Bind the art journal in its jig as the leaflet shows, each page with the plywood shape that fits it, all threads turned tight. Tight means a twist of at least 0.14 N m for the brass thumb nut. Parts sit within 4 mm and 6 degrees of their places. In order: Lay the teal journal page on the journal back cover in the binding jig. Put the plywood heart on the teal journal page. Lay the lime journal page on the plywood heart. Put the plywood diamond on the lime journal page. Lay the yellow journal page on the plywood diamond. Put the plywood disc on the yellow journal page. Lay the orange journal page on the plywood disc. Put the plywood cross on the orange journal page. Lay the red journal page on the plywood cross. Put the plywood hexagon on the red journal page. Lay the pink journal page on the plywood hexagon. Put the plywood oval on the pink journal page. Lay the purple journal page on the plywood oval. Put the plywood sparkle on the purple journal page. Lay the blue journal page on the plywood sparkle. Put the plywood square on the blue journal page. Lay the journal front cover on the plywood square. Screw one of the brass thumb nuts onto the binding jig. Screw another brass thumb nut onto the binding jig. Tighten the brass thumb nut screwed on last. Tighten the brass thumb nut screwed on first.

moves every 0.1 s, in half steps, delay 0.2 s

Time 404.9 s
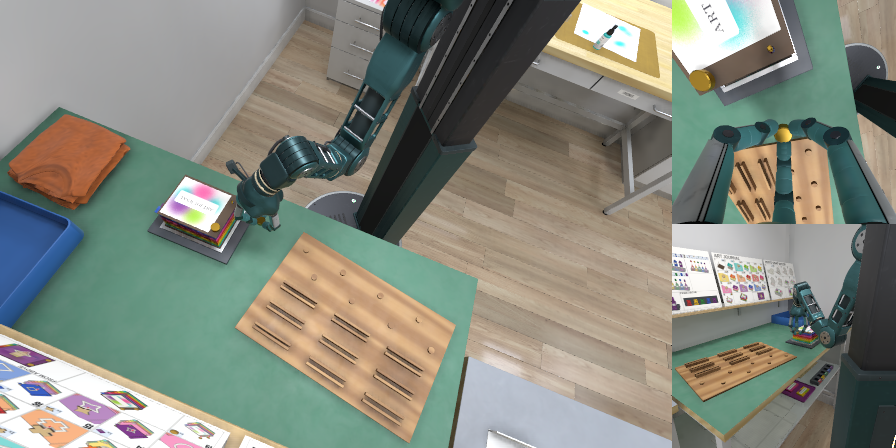C563 R481691344497600500596503529016t500483652i513508652m486508652e532676387

R500454500i485490491e500456500
R500456500i485490491m515490492e500456500
R500456500i485490491m515490492e500456500
R500458500i485490491m515490492e499456502
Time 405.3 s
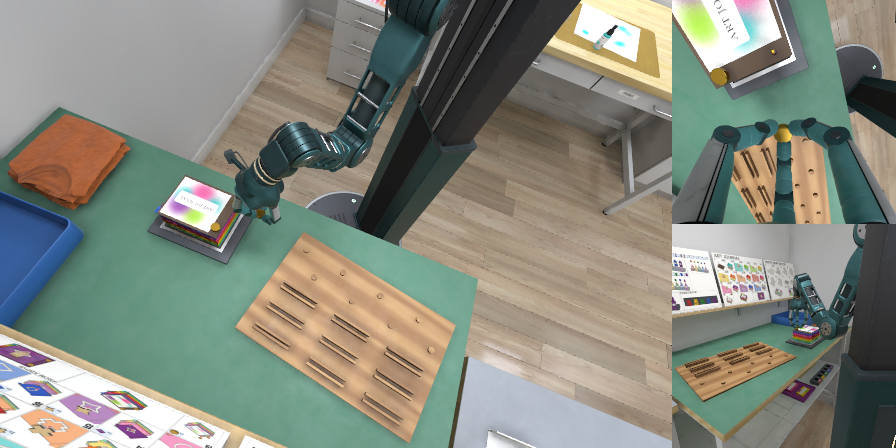C563 R481682344497600500596503529016t500483652i513508652m486508652e532667387

R500458500i485490491m515490491e499456502
R500456500i485490491m515490491e500456500
R500456500i485490491m515490491e500456500
R500458500i485490491m515490491e499456502
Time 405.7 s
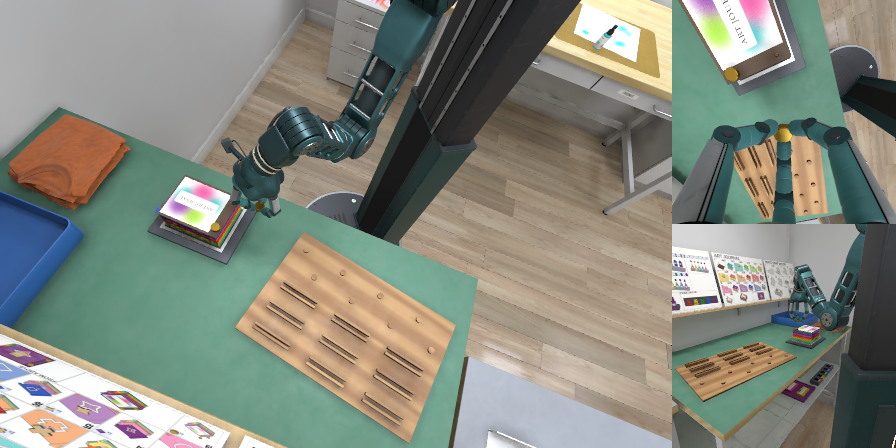C563 R481673344497600500596503529016t500483652i513508652m486508652e532657387

R500464500i485490491m515490491e503458505
R499474502i485490491m515490491e505464506
Ri485490491m515490491e503480505
R500496500i485490491m515490491
